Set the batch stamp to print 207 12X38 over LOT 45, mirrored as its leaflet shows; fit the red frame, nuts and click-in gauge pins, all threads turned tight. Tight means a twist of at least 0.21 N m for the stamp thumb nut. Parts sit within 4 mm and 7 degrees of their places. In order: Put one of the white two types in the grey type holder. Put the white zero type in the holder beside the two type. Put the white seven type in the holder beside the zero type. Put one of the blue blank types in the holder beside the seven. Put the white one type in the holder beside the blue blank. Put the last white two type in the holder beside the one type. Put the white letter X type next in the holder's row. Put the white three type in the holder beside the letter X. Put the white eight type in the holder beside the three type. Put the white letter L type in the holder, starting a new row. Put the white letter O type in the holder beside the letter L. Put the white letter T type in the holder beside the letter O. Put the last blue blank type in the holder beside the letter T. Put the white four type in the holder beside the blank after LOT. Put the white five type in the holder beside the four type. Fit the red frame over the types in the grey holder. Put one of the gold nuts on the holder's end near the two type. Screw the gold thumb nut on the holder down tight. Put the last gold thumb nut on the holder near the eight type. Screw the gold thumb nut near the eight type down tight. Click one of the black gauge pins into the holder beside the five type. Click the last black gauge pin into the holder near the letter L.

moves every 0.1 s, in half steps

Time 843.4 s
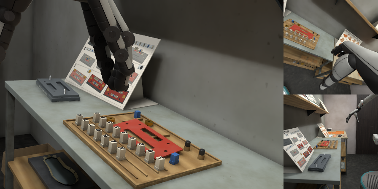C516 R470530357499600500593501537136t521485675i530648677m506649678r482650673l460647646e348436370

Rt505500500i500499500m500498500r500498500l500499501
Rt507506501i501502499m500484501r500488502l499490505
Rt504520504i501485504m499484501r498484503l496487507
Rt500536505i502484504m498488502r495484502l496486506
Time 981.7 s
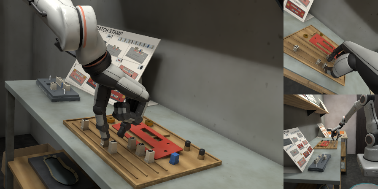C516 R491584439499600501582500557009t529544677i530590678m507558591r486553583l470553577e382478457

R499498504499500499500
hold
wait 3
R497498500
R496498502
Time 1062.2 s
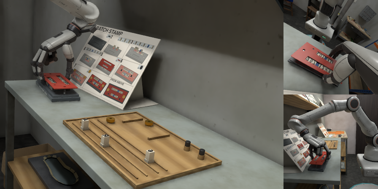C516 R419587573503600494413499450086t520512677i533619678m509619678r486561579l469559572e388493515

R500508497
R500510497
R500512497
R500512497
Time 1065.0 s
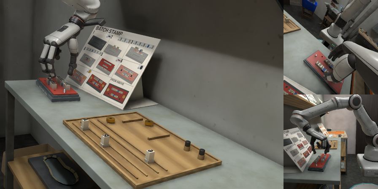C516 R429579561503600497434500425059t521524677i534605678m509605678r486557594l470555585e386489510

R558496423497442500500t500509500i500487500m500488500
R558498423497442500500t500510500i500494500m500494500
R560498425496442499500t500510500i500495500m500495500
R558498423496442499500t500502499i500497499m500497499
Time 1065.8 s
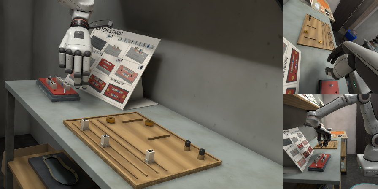C516 R455579529502600499516499401025t522543675i533589677m509589677r486557593l470555584e377479491

R557500425499444499500t500500501i500501500m500500501l500500501
R557502425497444497500t500509498i499496499m500496498r500501498l500501498
R558504426497442497500t499500500i500501500m500501500r500500501l501500500
R558504423497442497500t499497501m500503501r500500501
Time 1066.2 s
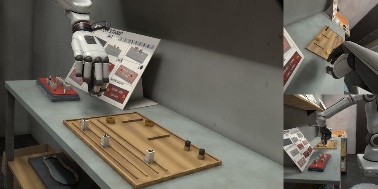C516 R468580514500600500556499417019t522548675i533588677m509587676r486557592l470556583e370475479

R557504425498444496500l500499502
R554508428498446496500
R550514435497450494500
R541518445497458494500
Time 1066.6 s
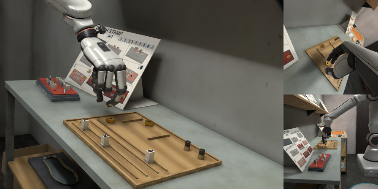C516 R480582499500600499585499447028t521542677i534591677m509591678r486557594l469555585e364474472

R525526463498474496500
R510530482500490497500
R503522494
R500508500
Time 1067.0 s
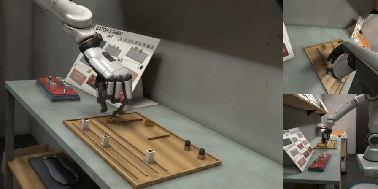C516 R484587494501600499591499458028t521542677i534591678m509591678r486557594l469555585e365474472

R499500501500500497500
hold
hold
R500514497
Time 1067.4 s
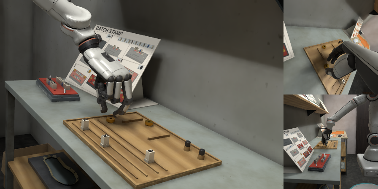C516 R484588494502600499591498458028t521542677i534591678m509591678r486557594l469555585e365474472

R500526497
R500532497
R501526499
R501516499
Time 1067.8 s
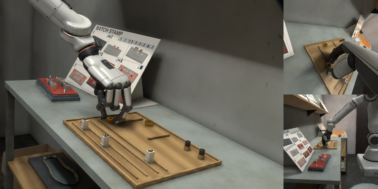C516 R484594494502600499591498458028t521542677i534591678m509591678r486557594l469555585e369475473

hold
R499504499t501500500
hold
Rt501504500i500499501m500497500
Rt501505500i500493501m500495500
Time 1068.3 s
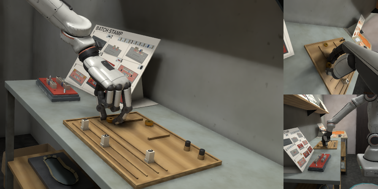C516 R484594494502600499591498458027t520542677i534591678m509590678r486557594l469555585e369475473

Rt501505500i500496500m500495500
Rt501506500i500494500m500495500
Rt501507500i500498500
Rt501505499i500498499m500499499
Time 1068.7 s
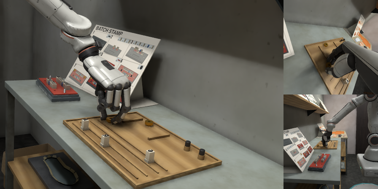C516 R484594494502600499591498458021t520543678i534586679m509585678r486557594l469555585e369475473

Rt502510497i499496498m500497498r500500497l501501497
Rt502515495i499494497m500495497r500500496l501501496
Rt502517495i499493498m500494498r500500496
Rt502517495r500500496l501501496
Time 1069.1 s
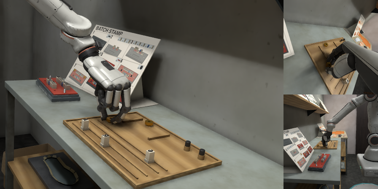C516 R484594494502600499591498458018t521545677i534585678m509584677r486557590l470556581e369475473

Ri498492498r500500496
Rm499494498r500501496l501501497
Rr500501496l500501497
R499498499t502515496r500501496l500501497
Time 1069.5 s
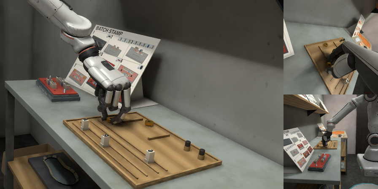C516 R484594494502600499591498458018t521546676i533586678m508584678r486558584l470558576e369475473

R499478499
R496450502499498499500r499501497l500501497
R477428522499490499500t501513497m500495498r499501497
R453424546500482500500t501512497i499492498r499502498l500501498
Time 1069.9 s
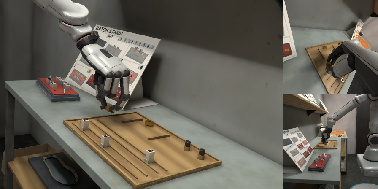C516 R481583497503600499593497462018t521546677i533586678m508584678r486559581l469559573e362474471

R429448570500472500500t501513497r500502498
R414474587501462501500t501515495i499491497m500494497r500502499
R407490594500460503500t501515496
R404492597500458503500
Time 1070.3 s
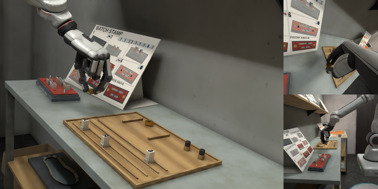C516 R463577516504600498599496488018t521546677i534585678m509584677r486561580l469559573e348474464

R404494597502458504500
R406498596504458504500
R410504591504462504500
R417510584502464504500
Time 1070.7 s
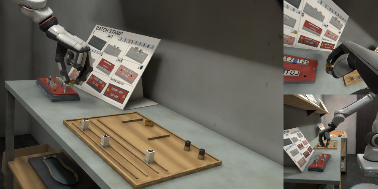C516 R445576533505600499599495514018t521545677i534585678m509583677r486561580l469559573e343476455

R445526555502476504500
R474538525503488506500
R492530506
R499512501
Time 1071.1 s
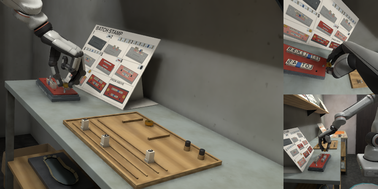C516 R438583541503600500597497525018t521545677i534585678m509583677r486561580l469559573e346476455

R500500500
Rt501511497i499494498m500497499
hold
R496500507504500501500
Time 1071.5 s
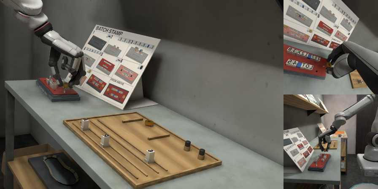C516 R438583541502600500597498525018t521545677i534585678m509584678r486561580l469559573e345476455

R492502515507500504500
R492504512
R495504509
R496506504
